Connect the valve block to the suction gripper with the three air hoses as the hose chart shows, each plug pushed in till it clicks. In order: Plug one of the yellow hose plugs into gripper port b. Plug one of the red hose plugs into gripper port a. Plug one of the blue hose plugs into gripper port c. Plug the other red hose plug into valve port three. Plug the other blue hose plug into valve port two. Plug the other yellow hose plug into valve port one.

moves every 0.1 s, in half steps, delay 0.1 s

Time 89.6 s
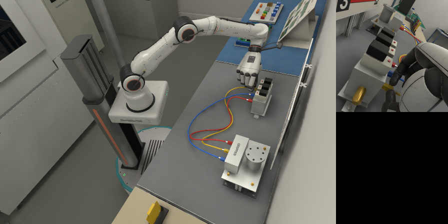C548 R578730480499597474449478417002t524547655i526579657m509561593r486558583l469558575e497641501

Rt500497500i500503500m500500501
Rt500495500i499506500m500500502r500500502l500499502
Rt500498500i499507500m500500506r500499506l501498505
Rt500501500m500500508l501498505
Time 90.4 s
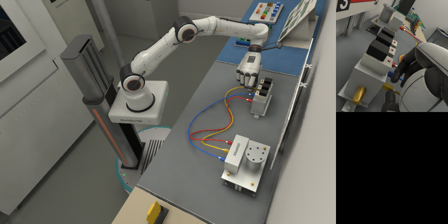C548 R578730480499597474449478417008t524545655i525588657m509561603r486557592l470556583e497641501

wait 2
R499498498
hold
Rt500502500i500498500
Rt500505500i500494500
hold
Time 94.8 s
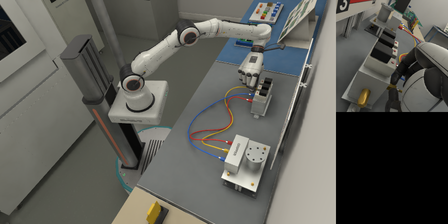C548 R580731479499596474445477419000t520553654i526580658m509564589r486561580l469559572e500645501

R508502490
hold
hold
R506500491
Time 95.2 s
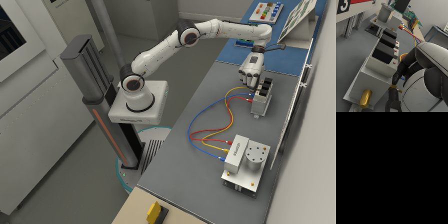C548 R581731479499596473445477420000t520553654i526580658m509564589r486561580l469559572e500646501

R503500493501496502500
R501498494
R499498496501496502500
R498498497501496502500
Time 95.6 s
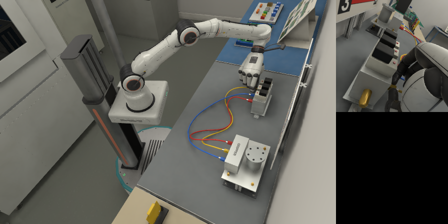C548 R581731479499596474447477419000t520552654i526580658m509564589r486561580l469559572e499644501

R494498499501496502500
R493496500
R493496500501498502500
hold
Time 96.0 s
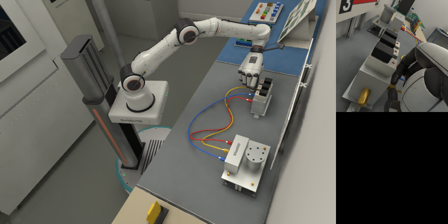C548 R580731479499596474448477417000t521552654i526580658m509564589r486561580l469559572e499643501

hold
Rt504518491i503481488
Rt501506497i501493496
R497496499t499499500i499500500
R497494499t499498500i499502500
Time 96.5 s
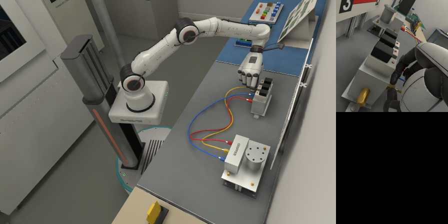C548 R580731479499597474449477417000t522551654i527580658m509564589r486561580l469559572e499643501

R494484502t500498500i500503500
R490470502501498497500t500498500i500503500
R483456504502500492500t501495499i499507499m500499502r500499502l500499502
R477444509501500484500t501491500i498510499m500499508r500498506l501497504
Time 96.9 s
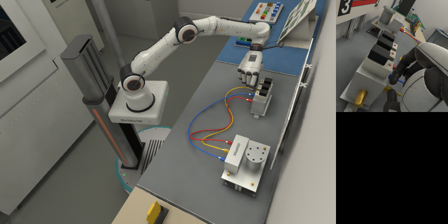C548 R579726480501597474449478417004t522549655i527583658m509564589r486561580l469559572e495637501

R467434513502500474500t502494500i498508499m500499508r500498505l501498507
R459430514503500466500m500500509r500498509l501499504
R450428520504500463500i499500500m500499507l500500503
R439430525503502462500t501500500m500499507r500499506l500500502
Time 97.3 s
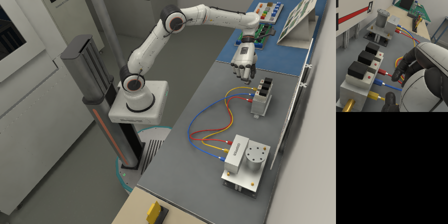C548 R574714483518595476446489416015t523541654i525592657m509563598r486558587l470556579e483622499

R431432531503502462500l500500502
R423432534503502462500r500500502l501500502
R422438535502502464500l501500502
R431450531502500472500l500500502
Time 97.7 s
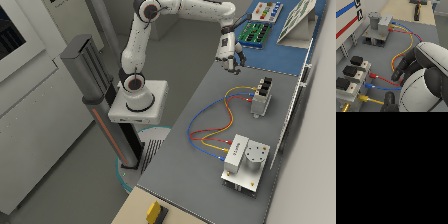C548 R561699489547586478446508416014t524541654i524592657m509562605r486557593l469556581e457605496

R448464524504500481500l500500502
R466478514502502489500
R480490506501502494500l501499501
R494496502l501499501
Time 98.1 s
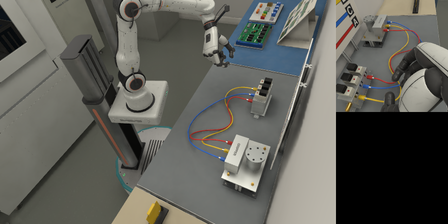C548 R550690495562576480448520417014t524541654i524592657m509562605r486557594l469556584e440599491

hold
hold
hold
hold
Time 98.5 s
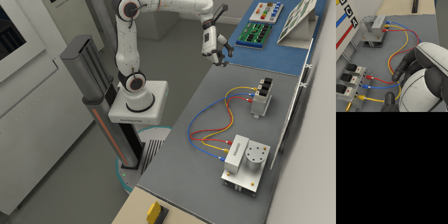C548 R550690496562576480448520417014t524541654i524592657m509562605r486557594l470555584e441599491

hold
hold
hold
hold
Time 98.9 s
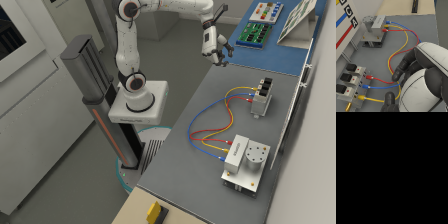C548 R549690496562576480448520417014t524541654i524592657m509562605r486557594l470555584e441599491

hold
hold
hold
hold
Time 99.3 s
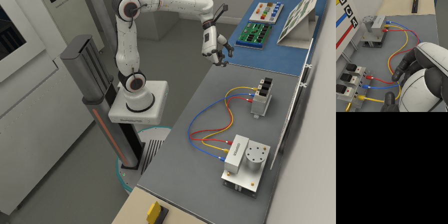C548 R550690496562576480448520417014t524541654i524592657m509562605r486557594l470555584e441599491

done
